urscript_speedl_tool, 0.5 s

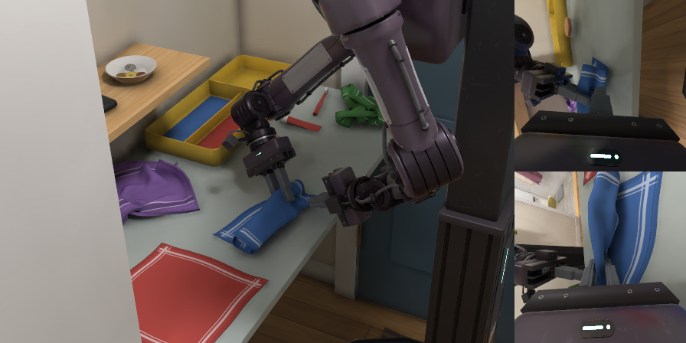R 26 958 1333, 33 67 -66, -65 67 35, 16. L 91 960 1323, -62 53 59, 38 85 -36, 0. Base. Camera 995, -2 55 83, 100 3 0

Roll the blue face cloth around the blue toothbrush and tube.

speedl(in_tool([0.001, 0.000, 0.000, 0.00, 0.00, 0.00]), a=5) # right
rq_move(221) # right
speedl(in_tool([0.003, 0.000, 0.002, 0.00, 0.00, 0.00]), a=5) # left
rq_move(254) # left
set_base([0.000, 0.000, 0.000])
